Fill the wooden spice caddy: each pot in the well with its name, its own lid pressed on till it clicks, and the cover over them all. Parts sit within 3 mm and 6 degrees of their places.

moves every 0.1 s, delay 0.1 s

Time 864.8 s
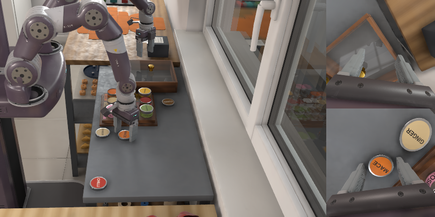C534 R475722534500600500424500564071e449601528 L487700668500600500564500577070e439599642

hold
R499499500500500500460
R499499500500500500460
R499499499500500500460
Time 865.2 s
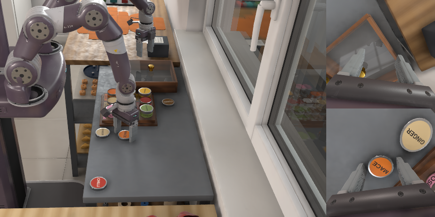C534 R475722534500600500424500564055e449601529 L487700668500600500564500577070e439599642

R499499499500500500490
R499499499500500500490
R499488501500500500490
R498473504
R495464515
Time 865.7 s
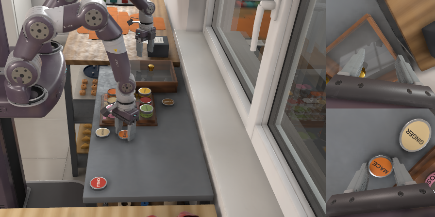C534 R475719534500600500424500565055e446596529 L487700668500600500564500577070e439599642

R491463529
R488469541
R487476548
R486483550
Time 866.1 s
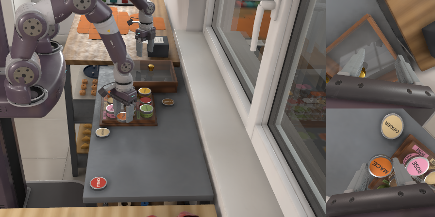C534 R471705548501600499424501565055e436588536 L487700668500600500564500577070e439599642

R485487551
R484491553
R484494554
R484497553
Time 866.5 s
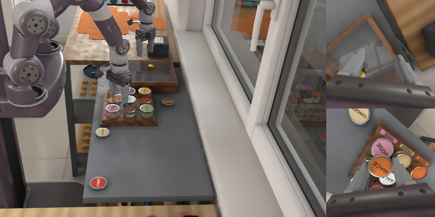C534 R464700570500600499424501565055e430588547 L487700668500600500564500577070e439599642

R484500553
R486505546
R489508537
R493507522501499500500
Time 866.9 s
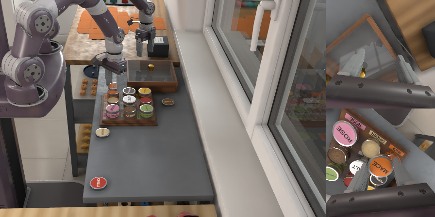C534 R458701591500600499424501565055e428592558 L487700668500600500564500577070e439599642

hold
R499500500501500500500
R499499499
hold
